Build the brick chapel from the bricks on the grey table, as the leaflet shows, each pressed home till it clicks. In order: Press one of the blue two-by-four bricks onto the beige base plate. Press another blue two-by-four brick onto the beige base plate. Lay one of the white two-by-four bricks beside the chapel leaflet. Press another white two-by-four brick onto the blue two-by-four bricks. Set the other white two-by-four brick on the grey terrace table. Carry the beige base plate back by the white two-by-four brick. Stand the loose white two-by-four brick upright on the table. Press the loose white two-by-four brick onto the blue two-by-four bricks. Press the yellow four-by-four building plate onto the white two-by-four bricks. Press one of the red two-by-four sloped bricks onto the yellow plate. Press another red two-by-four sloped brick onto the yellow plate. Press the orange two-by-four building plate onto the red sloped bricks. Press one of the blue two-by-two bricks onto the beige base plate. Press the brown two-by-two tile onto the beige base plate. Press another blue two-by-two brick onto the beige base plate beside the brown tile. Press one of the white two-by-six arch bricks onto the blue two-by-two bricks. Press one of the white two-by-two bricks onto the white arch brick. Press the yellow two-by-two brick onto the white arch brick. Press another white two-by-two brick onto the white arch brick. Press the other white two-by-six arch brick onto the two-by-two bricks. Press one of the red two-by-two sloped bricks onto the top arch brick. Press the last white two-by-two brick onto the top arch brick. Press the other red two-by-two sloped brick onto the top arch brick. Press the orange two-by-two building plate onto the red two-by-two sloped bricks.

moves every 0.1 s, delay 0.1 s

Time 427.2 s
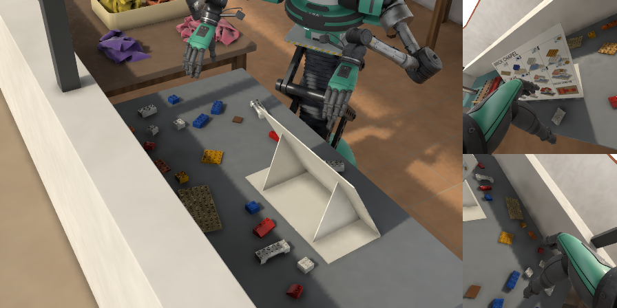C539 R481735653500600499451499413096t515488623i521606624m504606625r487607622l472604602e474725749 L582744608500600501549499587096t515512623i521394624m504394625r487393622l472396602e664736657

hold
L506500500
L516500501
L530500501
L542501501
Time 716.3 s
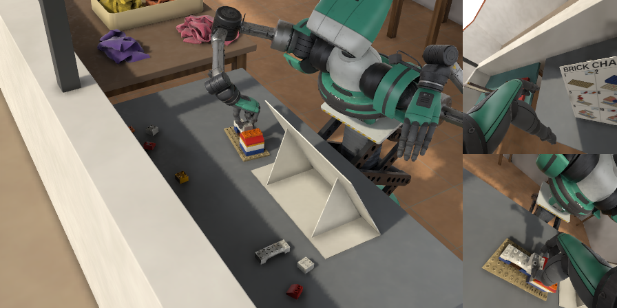C539 R516779632501600500593499536014t514527624i516567625m507545563r490543556l478542551e499720701 L614715525501600501544499590096t515512623i521394624m504394625r487393622l472396602e684728552

R501505498
R501503499
R503502500
R504502501
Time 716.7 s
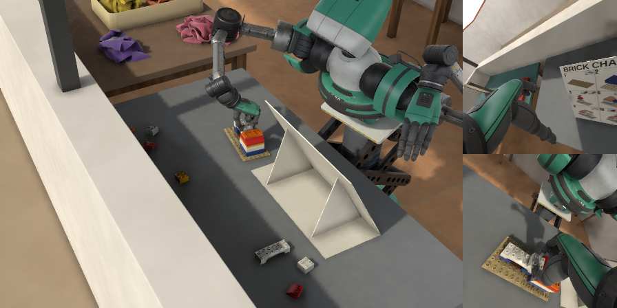C539 R517780631501600500593499537014t514527624i515567625m507545563r490543556l478542551e499720700 L614715525501600501544499590096t515512623i521394624m504394625r487393622l472396602e684727552

R501501501
R497501500
R495501498
R495501498
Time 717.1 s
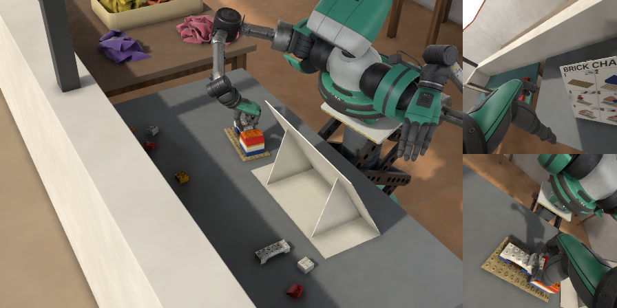C539 R517781631501600500593499537014t514527624i515567625m507545563r490543556l478542551e499720700 L614715525501600501544499590096t515512623i521394624m504394625r487393622l472396602e684728552

R499501500
R503502501
R504505501
R502509501
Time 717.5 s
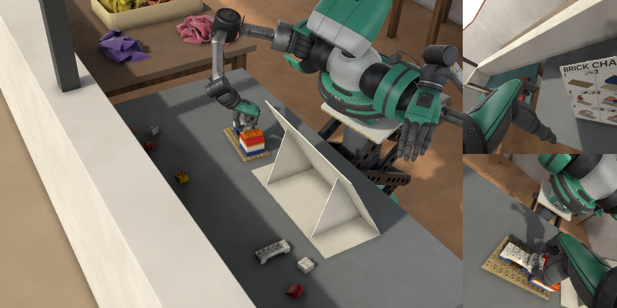C539 R517781631501600500593499537014t514526624i515567625m507545563r490543556l478542551e499721699 L614715525501600501544499590096t515512623i521394624m504394625r487393622l472396602e684728552

R501511501
R500511501t503524492i504478492
R500509501
hold
R500509501
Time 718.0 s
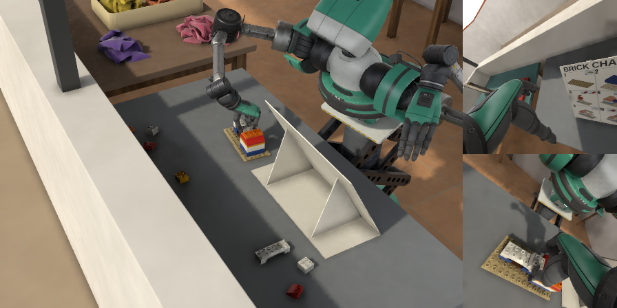C539 R517782631501600499593500536015t515526624i515566624m507545563r490543556l478542551e499721699 L615715525501600501544499590096t515512623i521394624m504394625r487393622l472396602e683728552

hold
R500508501t502518495i503483495
R500505500500500500500t501506499i501494499
R500502500t500499500i500501500
R500501500i499502500
R500500500t500499500i500502500
Rt500498500i500502500
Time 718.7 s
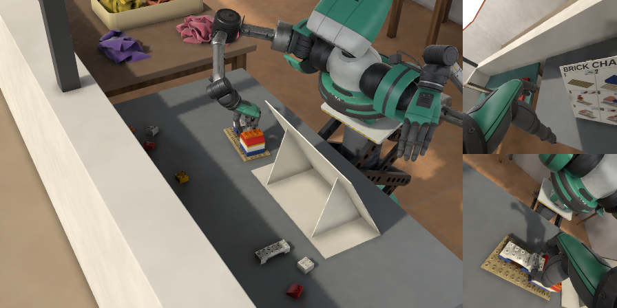C539 R517782631501600499593500536018t515524624i515568625m507545563r490543556l478542551e499721700 L614715525501600501544499590096t515512623i521394624m504394625r487393622l472396602e684728552

Rt500497500i500503500
Ri500502500
Rt500498500i500502500m500499503r500499502l500499501
R499499500i500502500m500499506r500500504l501497503
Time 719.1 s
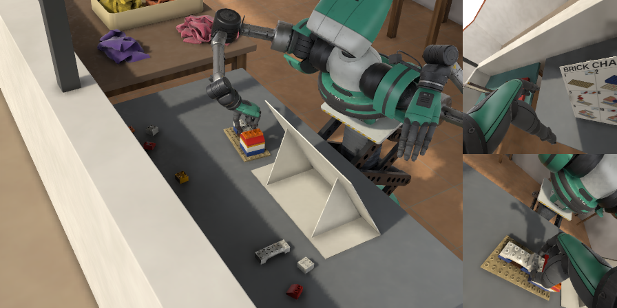C539 R517782631501600499593500536022t515521624i515571625m507545563r490543556l478542551e499721700 L614715525501600501544499590096t515512623i521394624m504394625r487393622l472396602e684727552

R498491499500502500500r500499505l500499504
R495482495500505500500t500498501i500503501m500500506r500497505l501498504
R488475487499513500500m500500506r500497504l500499506
R479474477498520500500i500502500r500499504e502490494
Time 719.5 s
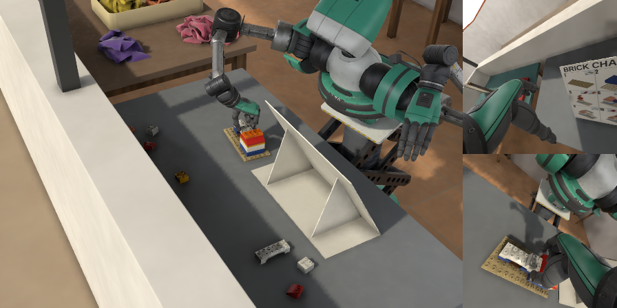C539 R516778630501600499594500534024t515520624i515573625m507544569r490542561l478540554e499720700 L614715525501600501544499590096t515512623i521394624m504394625r487393622l472396602e684727552

R469478467497526500500i500501500r500500502e502492490
R463485460496530500500r500500502e501496485
R459497458495531500500r500500502e500502484
R457507458495530501500
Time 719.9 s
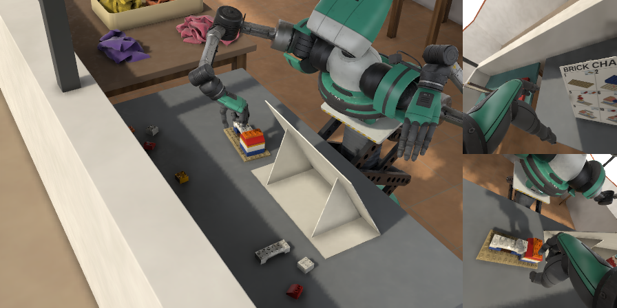C539 R505769618500600495600500500026t515518625i515575625m507544574r490540565l478539559e500717696 L614715525501600501544499590096t515512623i521394624m504394625r487393622l472396602e684727552

R456515459496531502500
R456518460496532502500
R456518461496533503500
R455516463496533503500
